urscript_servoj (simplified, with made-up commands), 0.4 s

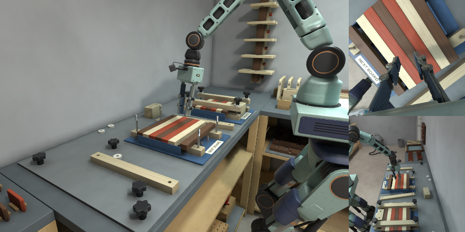R joints 8 29 18 111 -1 36 -52, 507 100 129, 9 15 -98, 87 -48 0, 35. Torso joints 365. Base. Camera 182 914 401, 39 -86 -32, -91 -41 0
servoj([0.1316, 0.5022, 0.3152, 1.9289, -0.0156, 0.6241, -0.9138])
rq_move(190)
set_torso([0.365])
set_base([0.000, 0.000, 0.0000])

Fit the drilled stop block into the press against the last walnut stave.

servoj([0.1482, 0.5627, 0.2234, 1.7533, 0.0256, 0.6805, -0.7561])
